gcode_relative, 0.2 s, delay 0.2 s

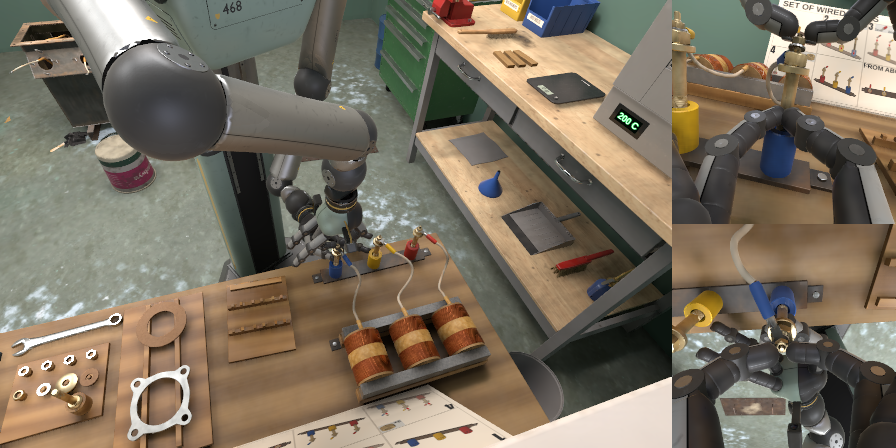R 392 -43 122, -4 0 -100, -42 -91 1, 4, tips 0 -13 128, 23 98 133, 0 9 130, -23 99 132. L 375 -35 62, 94 -28 19, -30 -95 10, 0, tips 0 7 144, 23 -96 134, 0 -6 148, -23 -95 135. Base. Camera 728 -372 762, -46 44 -77, 67 74 3

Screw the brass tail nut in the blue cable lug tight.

T1 G91 G1 X-0.9 Y0.2 Z0.1 A-1.0 B-0.1 C-25.3 S0.0
T2 G91 G1 X0.0 Y0.0 Z0.0 A0.0 B0.0 C0.0 S0.3
